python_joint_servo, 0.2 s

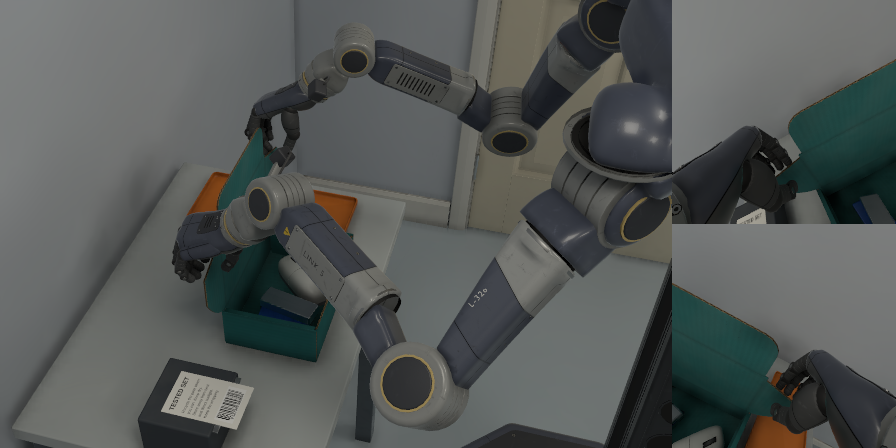R joints 21 32 -33 87 17 -72 19, 597 -139 204, 7 21 -98, 100 -1 6, 18, tips 15 29 124, 21 62 126, 4 62 125, -13 59 122, -28 63 109. L joints 42 52 -76 88 33 -61 46, 596 134 205, 7 -20 -98, -100 -2 -7, 21, tips 15 -27 124, 21 -61 125, 4 -64 125, -12 -62 122, -28 -64 109. Torso joints 651. Base. Camera 184 1006 1121, 19 -72 -66, -96 -26 1
right.servo_j([0.364, 0.558, -0.569, 1.523, 0.299, -1.248, 0.340])
right.gripper.move(0.018)
right.move_thumb(0.015, 0.029, 0.124)
right.move_index(0.021, 0.062, 0.126)
right.move_middle(0.004, 0.062, 0.125)
right.move_ring(-0.013, 0.059, 0.122)
right.move_little(-0.028, 0.063, 0.109)
left.servo_j([0.727, 0.916, -1.322, 1.529, 0.570, -1.072, 0.794])
left.gripper.move(0.021)
left.move_thumb(0.015, -0.027, 0.124)
left.move_index(0.021, -0.061, 0.125)
left.move_middle(0.004, -0.064, 0.125)
left.move_ring(-0.012, -0.062, 0.122)
left.move_little(-0.028, -0.064, 0.109)
torso.move(0.651)
base.move(0.000, 0.000, 0.000)

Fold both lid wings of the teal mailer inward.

right.servo_j([0.365, 0.551, -0.570, 1.516, 0.295, -1.236, 0.337])
right.gripper.move(0.010)
right.move_thumb(0.015, 0.033, 0.124)
right.move_index(0.021, 0.056, 0.126)
right.move_middle(0.004, 0.057, 0.125)
right.move_ring(-0.013, 0.053, 0.122)
right.move_little(-0.028, 0.058, 0.109)
left.servo_j([0.731, 0.920, -1.341, 1.523, 0.570, -1.055, 0.805])
left.gripper.move(0.014)
left.move_thumb(0.015, -0.029, 0.124)
left.move_index(0.021, -0.056, 0.125)
left.move_middle(0.004, -0.060, 0.125)
left.move_ring(-0.012, -0.057, 0.122)
left.move_little(-0.028, -0.059, 0.109)
